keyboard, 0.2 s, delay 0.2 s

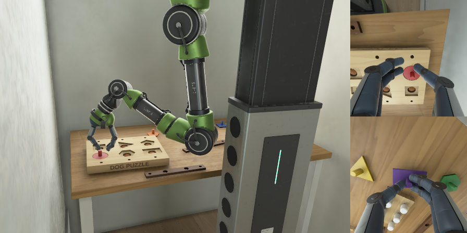R 541 500 1447, 1 100 1, 81 0 -58, 6, tips 0 -13 145, 12 10 147, -12 9 146. L -262 456 1002, 0 100 0, -98 0 -20, 20, tips 0 19 145, 12 -18 147, -12 -18 147. Base. Camera 563, 1 31 95, 100 -4 0

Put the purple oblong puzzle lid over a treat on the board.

R> a45 r7 s6 q4 l1 x6
